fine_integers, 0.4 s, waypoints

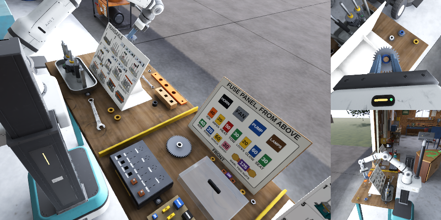R 250 -566 223, 37 44 -82, 77 -64 1, 25. Base. Camera -777 -122 774, 56 -43 -71, -49 -86 13
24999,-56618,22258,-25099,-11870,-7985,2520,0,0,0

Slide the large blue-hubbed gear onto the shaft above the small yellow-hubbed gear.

26331,-51481,31667,-24150,-13078,-7819,27,-13,0,0
